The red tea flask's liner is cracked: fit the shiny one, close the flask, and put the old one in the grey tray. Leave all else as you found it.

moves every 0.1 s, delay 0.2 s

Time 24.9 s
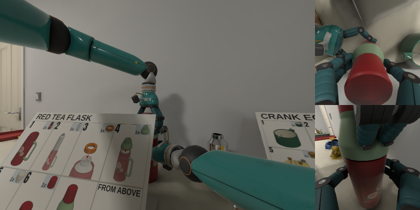C500 R489542356448520583585500553070t500454645i512541646m488541646e552515241 L490523358500600500416500554066t500544645i512460647m488460647e425450324 E541500

L499502501499470500500t500493500i500506500m500506500
L499502501499489500500t500501500i500499500m500499500
Lt500502500i500498500m500498500
Lt500503500i500497500m500497500
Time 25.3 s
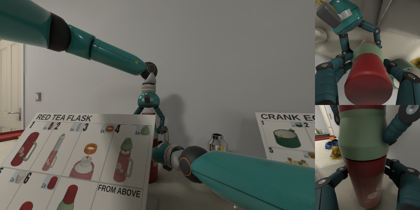C500 R489542356448520583585500553070t500454645i512541646m488541646e552515241 L490523358500600500400500502069t500545645i512459647m488459647e425448324 E541500

Lt500503500
hold
Lt500500499i500499500m500499500
L500500500500504500500t500502500i500495500m500495500
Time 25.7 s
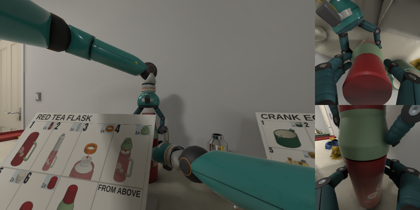C500 R489542356448520583585500553070t500454645i512541646m488541646e552515241 L489523358500600500400500501075t500548645i512456647m488456647e425448324 E541500

L500500500500523500500t500501500i500495500m500494500
L500500500501544500500m500496500
L500501500501554500500i500499500m500499500
L500501500500555500500
L500500501500555499500e500502501
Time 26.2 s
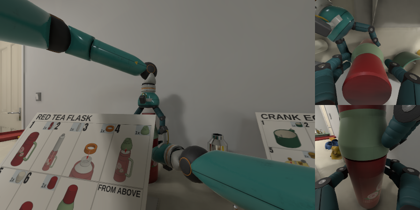C500 R489542356448520583585500553070t500454645i512541646m488541646e552515241 L489523358500600500410500544081t500549645i512451647m488451647e424450324 E541500

L500500501500556499500
L500500500500556500500
L500501500500556500500
L500501500500556500500
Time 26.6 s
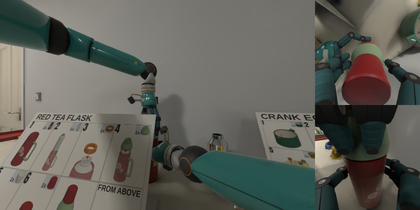C500 R489542356448520583585500553070t500454645i512541646m488541646e552515241 L489523358501600500471500596081t500549645i512451647m488451647e424451324 E541500

L500501500500556499500e501501501
L500501500500555499500
L500500501500555500500
L500500501500556500500
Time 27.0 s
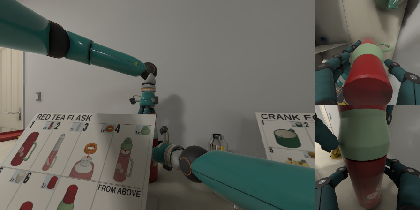C500 R489542356448520583585500553070t500454645i512541646m488541646e552515241 L489524358500600500552500586081t500549645i512451647m488451647e423452325 E541500

L501500500500556499500
L500501500500556499500e498502500
L500501501501556499500
L500500501501556499500
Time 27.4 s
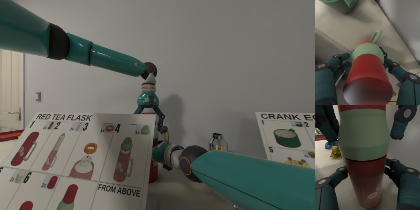C500 R489542356448520583585500553070t500454645i512541646m488541646e552515241 L489523358500600500598500520081t500549645i512451647m488451647e423454325 E541500

L500501500500556500500
L500501500500556500500e501501501
Re499501500 L500501501500555500500
L500500501500555500500
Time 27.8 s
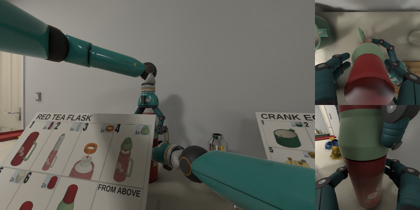C500 R489542356449520583585500553070t500454645i512541646m488541646e552516241 L489524358500600500580500440080t500549645i512451647m488451647e423455325 E541500

L501499501500556499500
L500502500500556500500
L500501500500556500500t500498500i500503500m500503500
L500501500500555500500t500495500
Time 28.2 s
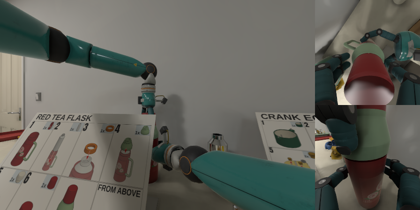C500 R489542356449520583585500553070t500454645i512541646m488541646e552515241 L489524358500600500520500402080t500549645i512451647m488451647e423456326 E541500

L500500501500552499500t500498500e500500500
L500500500500533499500t500495500i500504500m500504500
Lt500489500i500508500m500508500
Lt500486499i500510499m500510499
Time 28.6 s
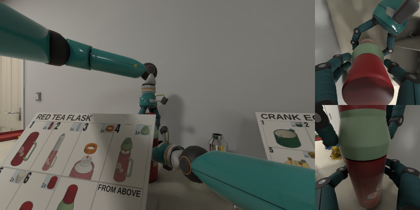C500 R489542356449520583585500553070t500454645i512541646m488541646e552515241 L489524358500600500438500422076t500547645i512454647m488454647e422458326 E541500

L500501501500500500500t500501500i500502500m500501500
Lt500490499i500509499m500509499
Lt500479497i500518498m500517498
Lt500469494i500524497m500523497
L500501501500496500500
L500501501500477501500t500469493i500525496m500524496
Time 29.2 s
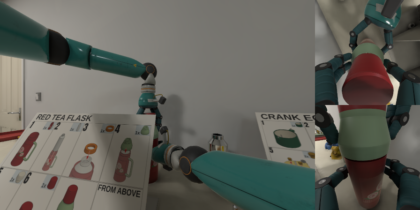C500 R489542356449520584585500553070t500454645i512541646m488541646e552515241 L489524358500600500435500424069t500544645i512457646m488458646e422458326 E541500

L500501501500456501500
L500501501500446500500
L500501501500443500500t500469493
L500501501500443500500e501495499
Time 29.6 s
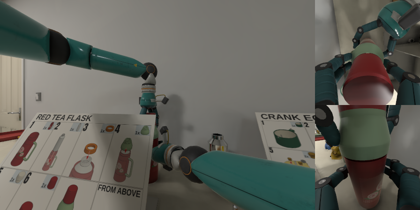C500 R489542356449520584585500553070t500454645i512541646m488541646e552515241 L489524358500600500472500404068t500544645i512458646m488458646e423458326 E541500

L500501501500443501500
L499501501500443501500
L499501501500443500500
L499501501500443500500
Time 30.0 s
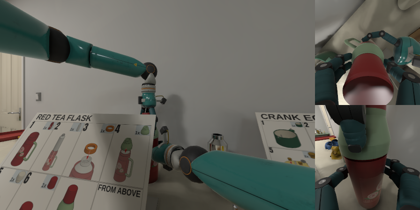C500 R489542356449520583585500553070t500454645i512541646m488541646e552515241 L489524358500600500552500415068t500544645i512458646m488459646e423456326 E541500

L499501501500443500500e501495499
L499501501499443501500
L499501501499443501500
L499501501500443501500
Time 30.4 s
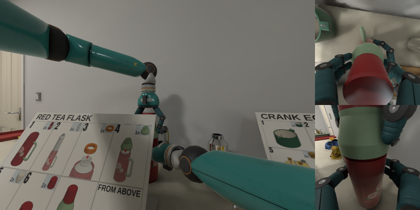C500 R489542356448520583585500553070t500454645i512541646m488541646e552515241 L489523358500600500598500481068t500544645i512458646m488459646e423455325 E541500

L499501501500443500500e501495499
L499501501500443500500
L499501501500443501500
L499501501500443501500
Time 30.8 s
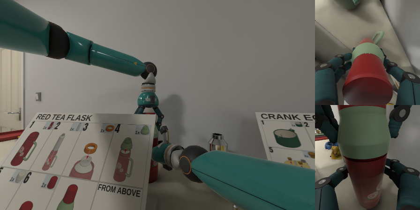C500 R489542356449520583585500553070t500454645i512541646m488541646e552516241 L490523358501600500574499568068t500544645i512458646m488458646e423453325 E541500

L499501501499443501500
L499501500499443501500e503495499
L499501500499443501500
L499501500500443500500
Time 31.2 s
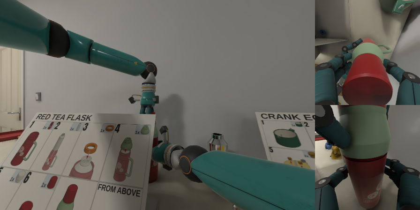C500 R489542356448520583585500553070t500454645i512541646m488541646e552516241 L490523358500600500509500600068t500543645i512458646m488458646e424452325 E541500

L499501500499444500500
L499501500499444501500e503495499
L500501500499444501500
L500501500499444500500
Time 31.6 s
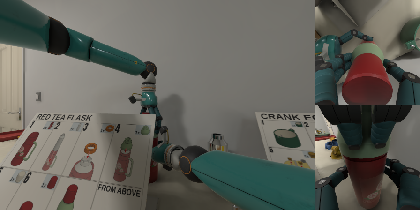C500 R489542356449520583585500553070t500454645i512541646m488541646e552516241 L490523358500600500425500566068t500543645i512458646m488458646e425450324 E541500

L499501500500447500500
L499501500500466500500
hold
Rt500530496m500474494
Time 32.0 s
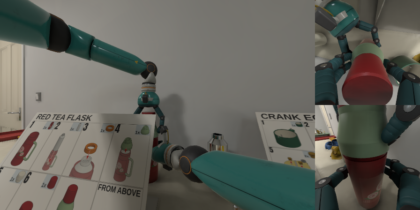C500 R489542356448520583585500553070t500454645i512541646m488541646e552516241 L490523358500600500400500503068t500543645i512458646m488458646e425449324 E541500

hold
L500501500t500476496i500519498m500518498
Lt500492500i500506500m500506500
Lt500501500i500499500m500499500
Lt500502500i500498500m500498500
Lt500503500i500497500m500497500
Li500498500m500498500
L500501500500504500500t500504500i500496500m500496500
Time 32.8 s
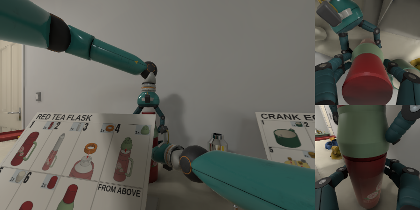C500 R489542356448520583585500553070t500453645i512540646m488541646e552515241 L489523358500600500400500501073t500546645i512455647m488456647e425449324 E541500

L500500500500523500500
L500500500500544500500t500502500i500498500
L500500500500554499500
L500500500500556499500
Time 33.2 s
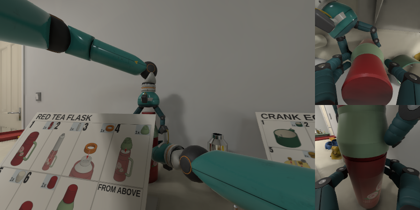C500 R489542356448520583585500553070t500453645i512540646m488541646e552515241 L489523358500600500406500534080t500550645i512452647m488452647e425450324 E541500

L500500500500556500500e500502501
L500501500500555500500
L501500500500555500500
L500500501500555499500
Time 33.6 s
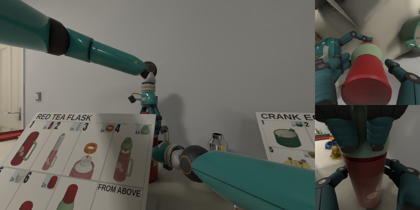C500 R489542356448519583585500553070t500453645i512540646m488541646e552516241 L489523358500600500462500592080t500550645i512452647m488452647e424451324 E541500

L500501501500556499500e499502500
L499501500500556500500
L500500500500556500500
L500501500500556500500
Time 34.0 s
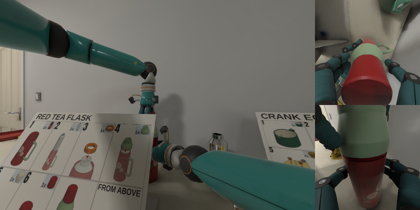C500 R489542356448520583585500553070t500453645i512540646m488541646e552516241 L489523358500600500533500594080t500550645i512452647m488452647e423453325 E541500

L500500501500555499500
L500500501500556499500e499501500
L500500500500556499500
L500500500500555499500
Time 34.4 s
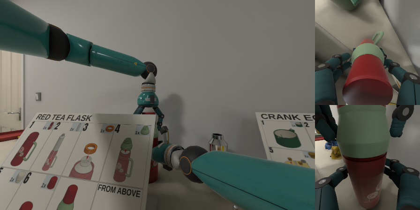C500 R489542356448519583585500553070t500453645i512540646m488541646e552515241 L489523358500600500592500539080t500550645i512452647m488452647e423455325 E541500

L499501500501556500500
L500500501501556500500e499501500
L501500501500556500500
L501500501500556499500
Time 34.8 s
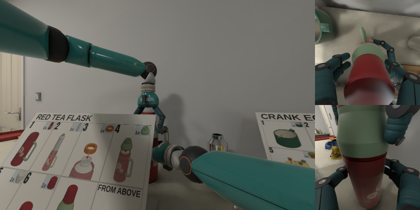C500 R489542356449520583585500553070t500453645i512540646m488541646e552515241 L489523358500600500586500449080t500550645i512452647m488452647e422456325 E541500

L500501500500555499500
L500500500500556500500e500501500
Re499504499 L500500500500556500500
L501500501500556500500t500498500
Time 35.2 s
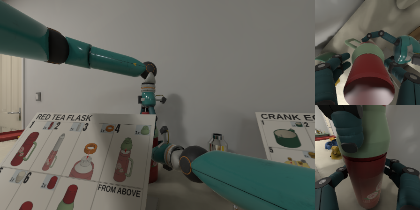C500 R489542356449519583585500553070t500453645i512540646m488541646e552515241 L489523358500600500520500402080t500550645i512452647m488452647e422457326 E541500

L500502500500556500500t500494500i500503500m500503500
L500499500500552499500t500497500m500502500
L500500500500533500500t500495500i500504500m500504500
L500500501t500491500i500506500m500507500
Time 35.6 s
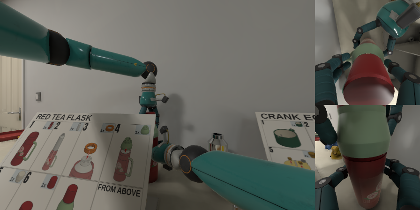C500 R489542356449519583585500553070t500453645i512540646m488541646e552516241 L489523358500600500443500418076t500547645i512453647m488453647e422458326 E541500

L500500501500502500500t500489500i500507500m500508500
Lt500503500i500501500m500503500
L500501501t500490499i500508499m500507499
Lt500478497i500516498m500515498
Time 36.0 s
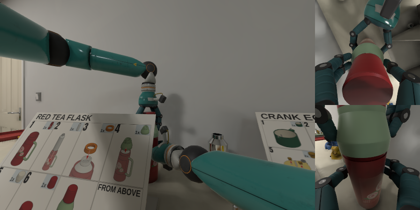C500 R489542356449519584585500552070t500453645i512540646m488541646e552516241 L489523358500600500435500424071t500546645i512457647m488457647e422459326 E541500

Lt500467493i500523497m500522497
L500501500500496500500e501496499
L500501501500477500500t500468493i500524497m500524497
L500501501500456500500i500524496m500524496
L500501501500446500500
L500501501500444500500m500523496
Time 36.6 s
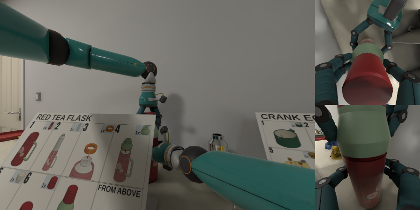C500 R489542356449519584585500552070t500453645i512540646m488541646e552515241 L489523358500600500446500416067t500543645i512458646m488458646e422458326 E541500

L500501501500444501500e501496499
L499501501500444501500
L499501501500443500500
L499501501500443500500
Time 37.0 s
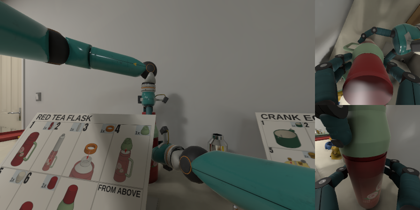C500 R489542356449520584585500552070t500453645i512540646m488541646e552515241 L489523358500600500533500406067t500543645i512458646m488458646e423457326 E541500

L499501501499444500500e501495499
L499501501499444500500
L499501501500444501500
L499501501500443501500
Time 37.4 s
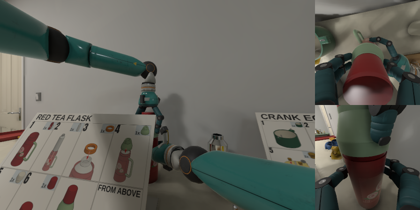C500 R489542356449520584585500553070t500453645i512540646m488541646e552515241 L489523358500600500588500452067t500543645i512458646m488458646e423456325 E541500

L499501501500443501500
L499501501500443500500e501495499
L499502501500443500500
L499501501499444501500
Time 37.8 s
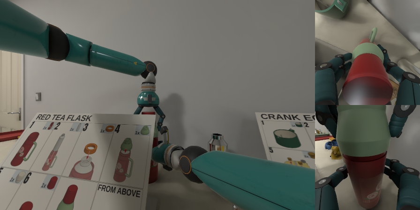C500 R489542356449520584585500553070t500453645i512540646m488541646e552515241 L489522358500600500591500542067t500543645i512458646m488458646e423454325 E541500

L499501501499444501500
L499502501500443501500
L499502500500444501500e501495499
Re499503499 L499502500499444501500
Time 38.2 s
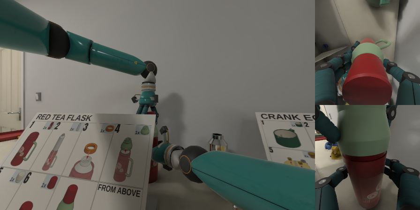C500 R489542356449519583585500553070t500453645i512540646m488541646e552516241 L490522358500600500530500596067t500543645i512458646m488458646e423453325 E541500

L499502500499444501500
L499502500499443500500
L499502500499444500500
L499502500499444501500
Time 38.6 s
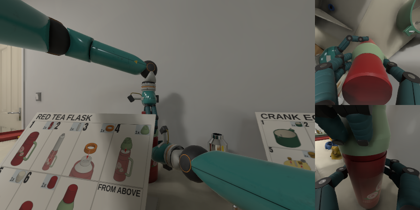C500 R489542356449520583585500553070t500453645i512540646m488541646e552516241 L489522358500600500459500591067t500543645i512458646m488458646e424451324 E541500

L500502500499444501500e503495499
L500502500500447500500
L499500500500467500500
L499498500
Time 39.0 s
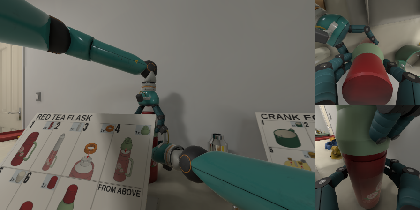C500 R489542356449519584585500553070t500453645i512540646m488541646e552516241 L490522358500600500402500521067t500543645i512458646m488458646e425449324 E541500

L500496501
L500494500500500500500
L500496500
hold
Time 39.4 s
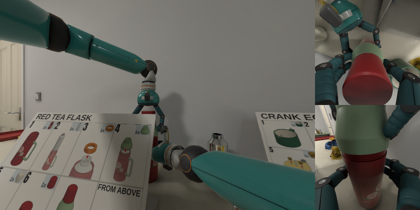C500 R489542356448519583585500553070t500453645i512540646m488540646e552516241 L489521358500600500400500502067t500543645i512458646m488458646e425448324 E541500

hold
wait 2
L500493500
L500484501
L501474501
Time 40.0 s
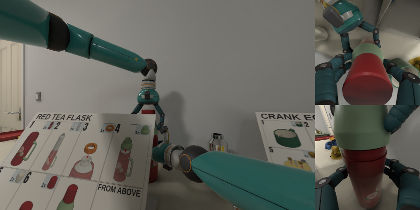C500 R489542356449519584585500553070t500453645i512540646m488540646e552516241 L489520358500600500400500501067t500543645i512458646m488458646e424448323 E541500

L503470501
L511476501500502500500
L520487503500503500500
L532498505500505500500
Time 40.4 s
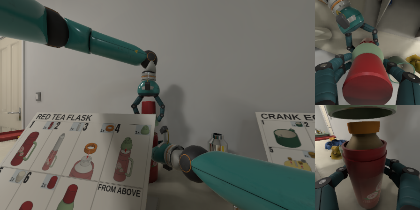C500 R489542356449519584585500553070t500453645i512540646m488540646e552516241 L490510358500600500400500501067t500543645i512458646m488458646e424445322 E541500

L542508506500506500500
L547517506500506500500
L546525506500506500500e548512504
L539533505500506500500e542516503
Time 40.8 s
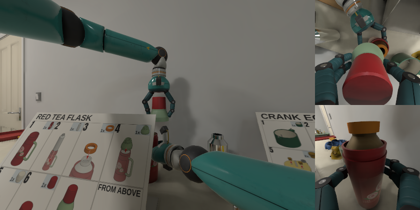C500 R489542356449519584585500552070t500453645i512540646m488540646e552516241 L503508360500600500400500508067t500543645i512458646m488458646e437445324 E541500

Re500499501 L531541504500505500500e534522503
L521547503500503499500e524525504
L514549503501502499500
L506553502
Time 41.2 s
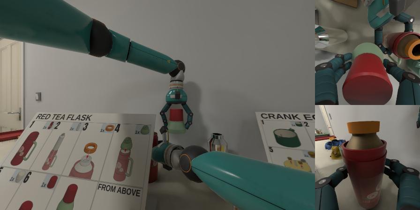C500 R489542356449519583585500553070t500453645i512540646m488540646e552516241 L521524362500600499401500517067t500543645i512458646m488458646e458456326 E541500

L502553500
L500552500500500499500
L500550500
L500541500
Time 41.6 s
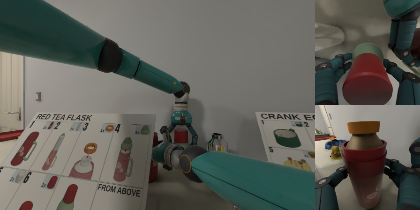C500 R489542356449519584585500553070t500453645i512540646m488540646e552516241 L523547362500600500402500519067t500543645i512458646m488458646e462467328 E541500

L500529500
L500518500
L500511500
hold
